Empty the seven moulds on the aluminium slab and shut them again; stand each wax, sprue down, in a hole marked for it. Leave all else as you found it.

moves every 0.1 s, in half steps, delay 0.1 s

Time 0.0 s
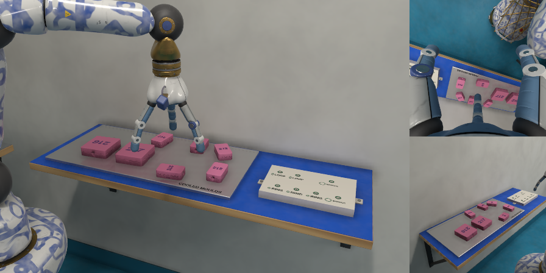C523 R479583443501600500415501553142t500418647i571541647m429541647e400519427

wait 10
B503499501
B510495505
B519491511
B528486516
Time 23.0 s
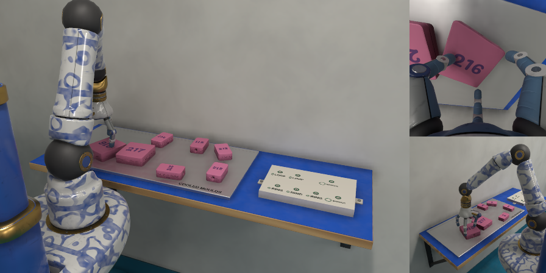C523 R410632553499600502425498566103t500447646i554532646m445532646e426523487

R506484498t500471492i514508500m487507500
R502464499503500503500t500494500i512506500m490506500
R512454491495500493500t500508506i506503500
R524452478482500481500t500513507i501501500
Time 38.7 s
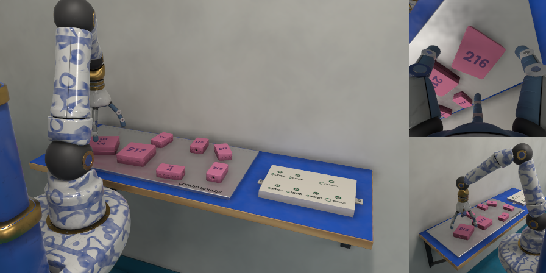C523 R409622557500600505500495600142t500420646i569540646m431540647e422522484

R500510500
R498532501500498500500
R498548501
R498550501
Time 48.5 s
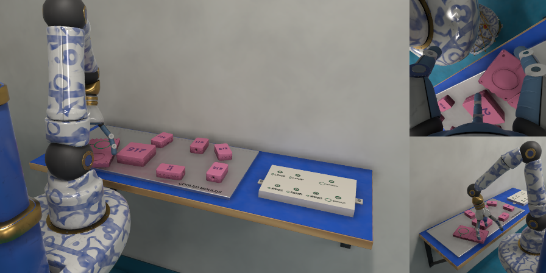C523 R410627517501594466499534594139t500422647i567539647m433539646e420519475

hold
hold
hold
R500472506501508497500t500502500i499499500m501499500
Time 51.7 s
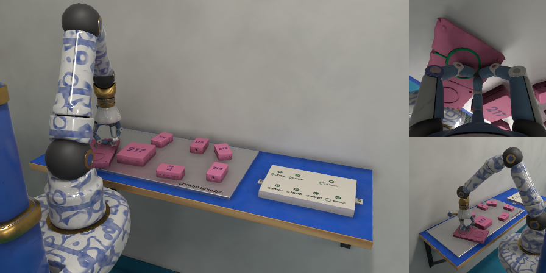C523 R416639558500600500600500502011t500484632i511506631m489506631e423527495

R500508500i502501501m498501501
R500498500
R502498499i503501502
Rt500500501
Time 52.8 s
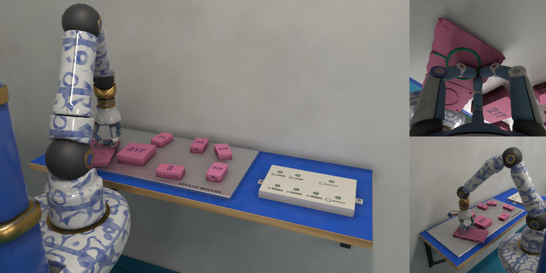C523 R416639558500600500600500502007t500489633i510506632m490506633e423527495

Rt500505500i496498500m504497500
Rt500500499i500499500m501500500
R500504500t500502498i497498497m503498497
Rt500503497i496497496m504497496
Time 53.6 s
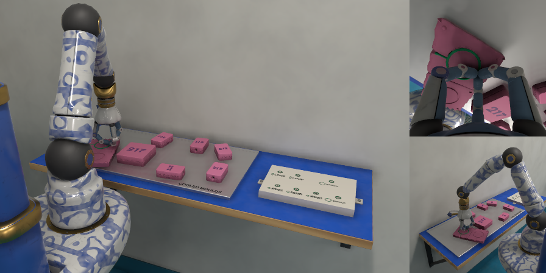C523 R416638558500600500600500501003t500491633i508505632m492505632e423527495

R504480500
R509490501
R511504500
R508516499
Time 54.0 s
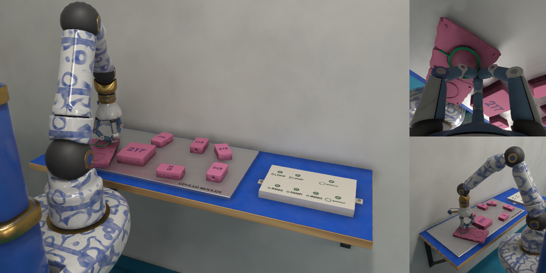C523 R417635558500600500600500501002t500490633i507505632m493505632e423526493

R506522500
R503522501i499497498m502497498
R500516500
hold
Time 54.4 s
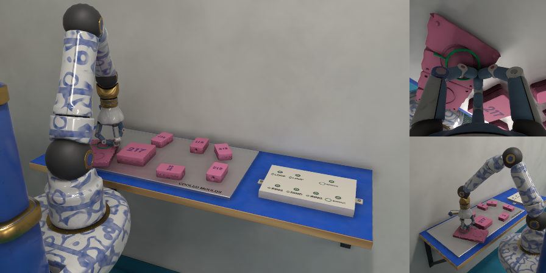C523 R418639558500600500600500501002t500490633i508505632m493505632e423527495

R500502500
hold
R500498500
R500494500
R500486500i499497499m501496499
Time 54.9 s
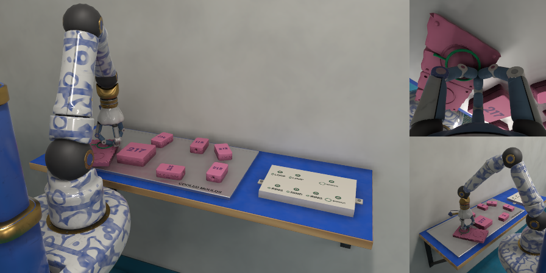C523 R418639558500600500600500501003t500491632i508505632m493506632e423527495

R499480498
R500470500
R500458500
R500462500
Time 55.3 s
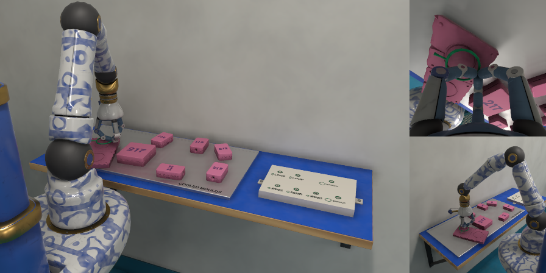C523 R418634558500600500600500502003t500490633i508505632m493505633e423526492

R500480500
hold
hold
hold
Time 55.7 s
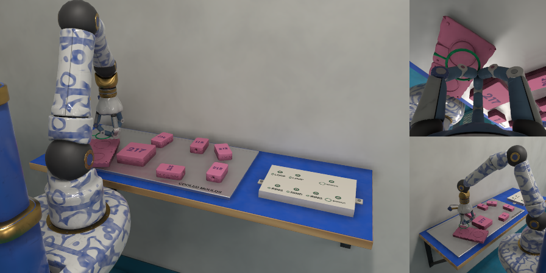C523 R418630558500600500600500502003t500490633i508505632m493505633e423524490

hold
R518472491
R540446480499500498500
R568438465497504493500
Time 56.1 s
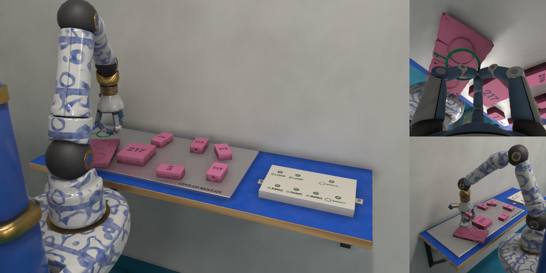C523 R421626557500600500600500501003t500490633i508505632m493505633e423524488

R593446453492506486500
R607456445489508483500
R613464443488508479500
R617470441489510477500
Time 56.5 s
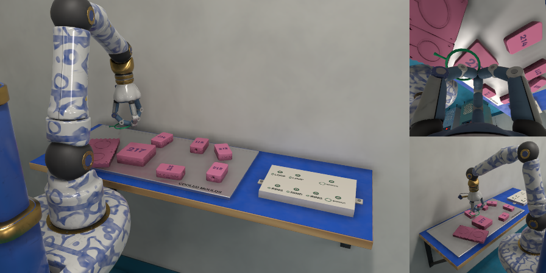C523 R442615546510599495599490497003t500490633i508505632m493505633e423520478

R616476440489510477500
R617480437488510475500
R618484439489510472500
R618486439489510472500
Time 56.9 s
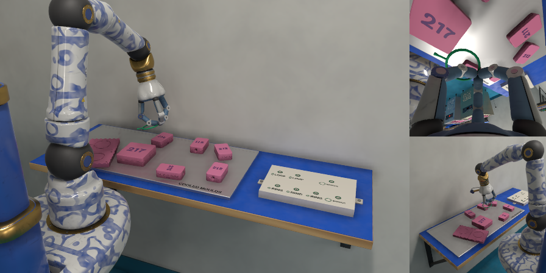C523 R467610533526596486596473491003t500490633i508505632m493505633e424519473

R618488439489510472500
R619490441489510472500
R619492441491510471500
R620496438490510469500
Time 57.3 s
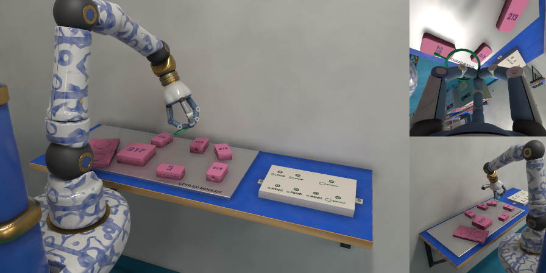C523 R493607519542588477588454486003t500490633i508505632m493505633e427519472

R618498439490510469500
R619498441493508471500
R618500439493506471500
R618502439493506471500
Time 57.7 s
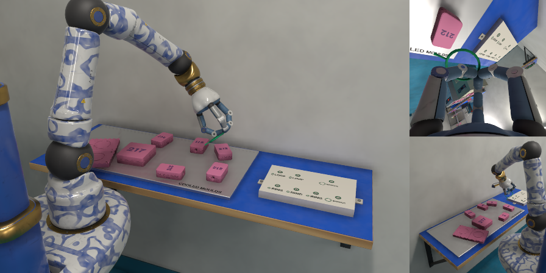C523 R519606506557576468575437483003t500490633i508505632m493505633e432520475

R619504441495506470500
R620506440495506470500e552524529
R620508440495506470500t500504497i500497499e557530531
R620512438495506470500e560538537
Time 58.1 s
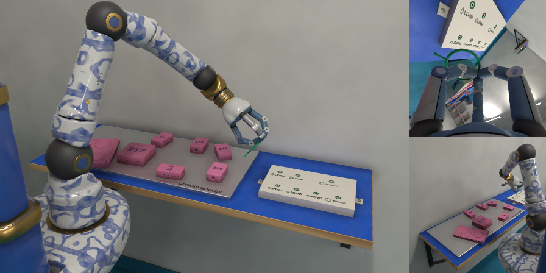C523 R545606492569561461560422482003t500490633i508505632m493505633e442525482

R619514441495504470500e563544540
R619518441495502472500e569552539
R618522439495502472500e574562535
R614530440496502474500
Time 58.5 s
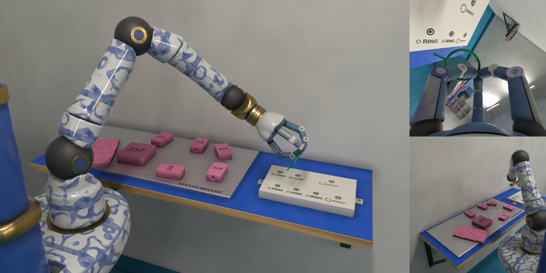C523 R568608480577547456544412483003t500490633i508505632m493505633e456534489

R609536444498500479500
R586546458499498486500
R559550470
R531534486
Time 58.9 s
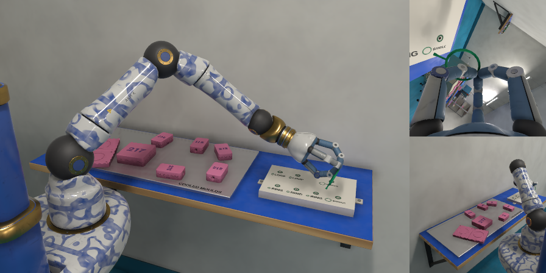C523 R592616468582533454529406484003t500490633i508505632m493505633e472550494

hold
hold
R499500503500500500500
hold
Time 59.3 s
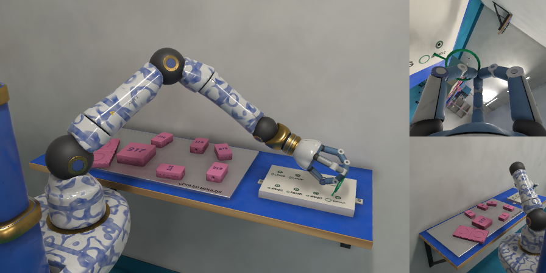C523 R595619467583533454529406484003t500490633i508505632m493505633e475554494

hold
R516502502
R527504504
R522506502
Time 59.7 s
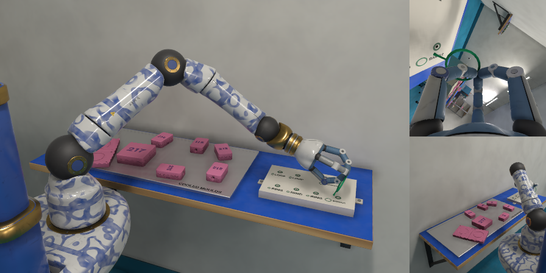C523 R596619467583533454529406484003t500490633i508505632m493505633e476555494

R509506501
R502504499
hold
hold
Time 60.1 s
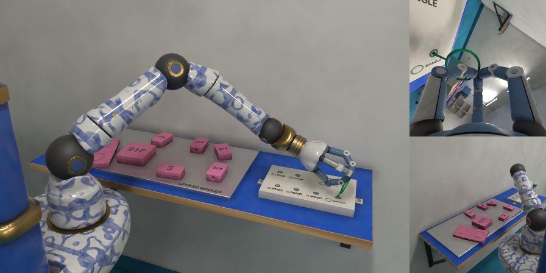C523 R599620467583533454529406484003t500490633i508505632m493505633e478557494

hold
R502502499
R502504499
R504504499
R504502499
R502502499
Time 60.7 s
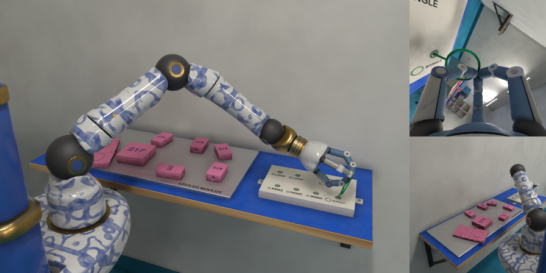C523 R600621467583533454529406484003t500490633i508505632m493505633e479558494

R500502500
hold
hold
hold
R493502503496500489500
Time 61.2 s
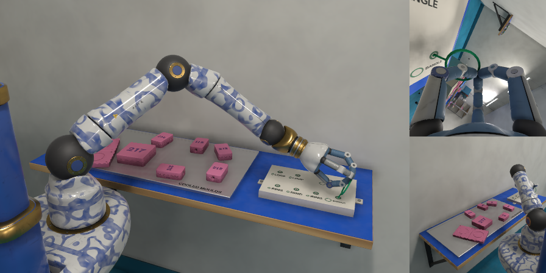C523 R600621467583533454529406484003t500490633i508505632m493505633e479559494

R488504507490500480500
R485504510489500477500
R485502506489500478500
R486504508492500486500i500498499m500496498
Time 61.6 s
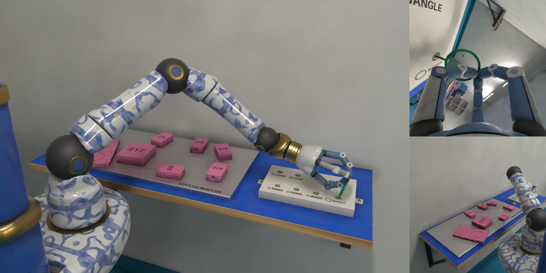C523 R598622468585523453520403489003t500490633i508505632m493505633e478562499

R488504509t500503498m500497499
R493504503
hold
hold
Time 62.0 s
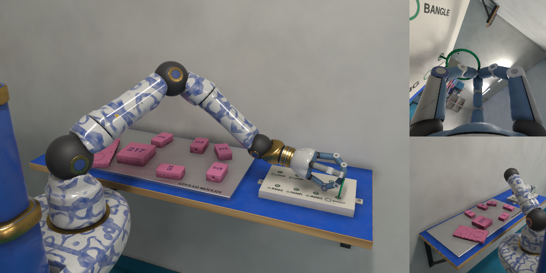C523 R595622470587514452512401493003t500490633i509505632m492505633e477564502

hold
Rt500502499i500499500m500499500
Rt500501500i499500500m501500500
Rt500499500i501501500m499501500
Rt500498500i502501500m498501500
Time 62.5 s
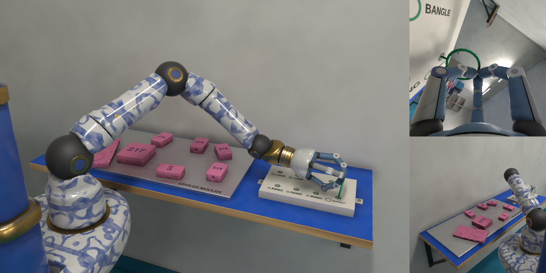C523 R595622470587514452512401493003t500490633i509505632m492505633e477565502

Rt500497500i503501500m497501500
Rt500494500i505502500m495503500
Ri504502500m495502500
hold
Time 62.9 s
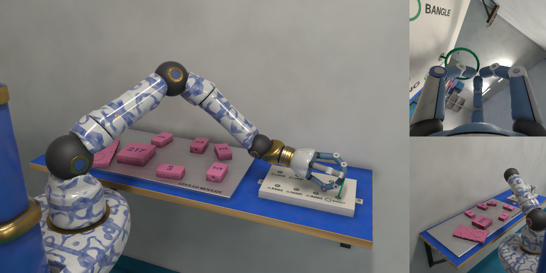C523 R595622470587514452512401493009t500487633i511506632m490507633e477565502

hold
hold
R494498502
R486494508
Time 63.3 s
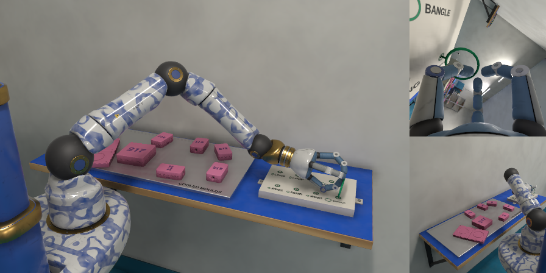C523 R595622470587514452512401493016t500484633i514508632m486508633e477565502

R472490517
R456488526
R459488522
R480494510
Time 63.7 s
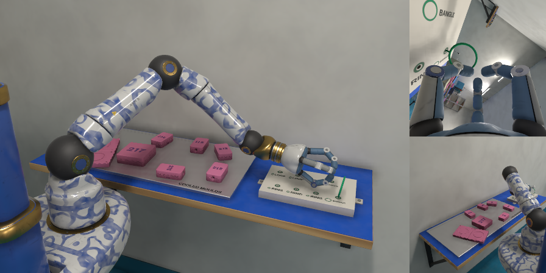C523 R588620474587514453512401493016t500484633i514508632m486508633e473561504

R496500501
hold
hold
R500474500
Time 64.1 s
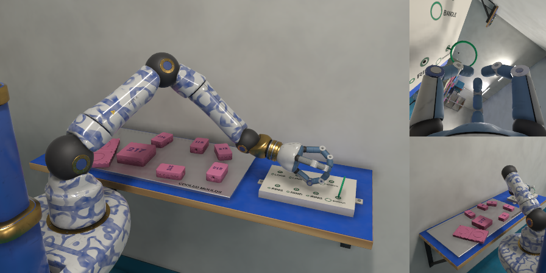C523 R587620474587514452512401493016t500484633i514508632m486508633e471559505

R502446499
R500424500
R500416500
R500422500
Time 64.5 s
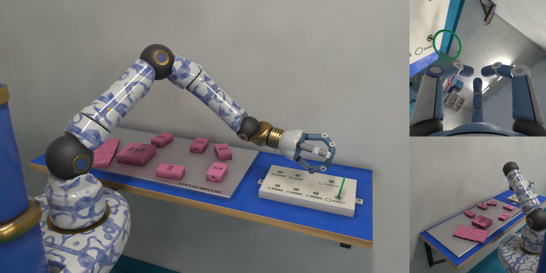C523 R587608474587514452512401493016t500484633i514508632m486508633e468553503

R503436501
R503464501
R500488500
hold
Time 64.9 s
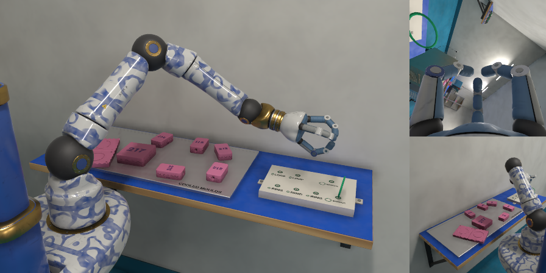C523 R587597474587514452512401492016t500484633i514508632m486508633e464546499

hold
B498498499
B491492498
B482484496
B477479494
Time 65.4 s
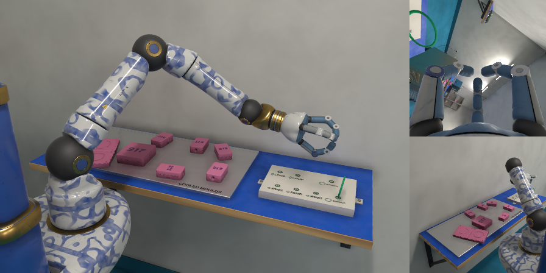C523 R587597472587514452512401493016t500484633i514508632m486508633e465546497

B478480494
B484485496
hold
hold
